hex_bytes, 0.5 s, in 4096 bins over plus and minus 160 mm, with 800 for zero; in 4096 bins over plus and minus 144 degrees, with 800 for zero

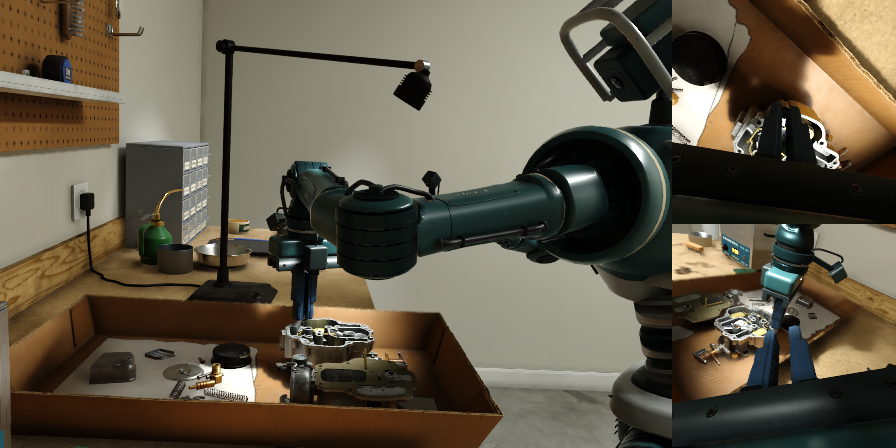R 89 186 1030, -71 21 -67, -68 -42 59, 12. L -37 288 909, 0 100 -1, 89 1 46, 6. Camera 368, 1 16 99, 100 -6 0

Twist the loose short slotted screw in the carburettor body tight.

800800800800800800E348008007F48007FF6B8E33
